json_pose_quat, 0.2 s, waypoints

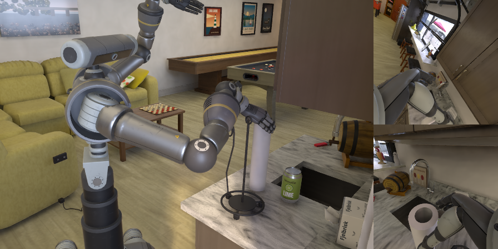R 637 -152 284, 44 40 -80, 67 -74 0, 81, tips 13 -10 103, 18 89 104, 3 90 105, -11 90 102, -24 88 86. L 466 184 713, 22 -93 -29, -94 -28 17, 81, tips 13 10 103, 18 -89 104, 3 -89 105, -11 -90 102, -24 -88 86. Camera 74 -1118 664, 26 91 -33, 96 -27 1
{"right": {"position": [0.637, -0.152, 0.284], "rotation": [0.114, -0.887, -0.341, -0.291], "gripper": 0.081, "thumb": [0.013, -0.010, 0.103], "index": [0.018, 0.089, 0.104], "middle": [0.003, 0.090, 0.105], "ring": [-0.011, 0.090, 0.102], "little": [-0.024, 0.088, 0.086]}, "left": {"position": [0.466, 0.184, 0.713], "rotation": [0.409, 0.675, -0.438, 0.431], "gripper": 0.081, "thumb": [0.013, 0.010, 0.103], "index": [0.018, -0.089, 0.104], "middle": [0.003, -0.089, 0.105], "ring": [-0.011, -0.090, 0.102], "little": [-0.024, -0.088, 0.086]}}

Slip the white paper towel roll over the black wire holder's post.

{"right": {"position": [0.647, -0.144, 0.267], "rotation": [0.114, -0.887, -0.340, -0.292]}, "left": {"position": [0.465, 0.184, 0.713]}}
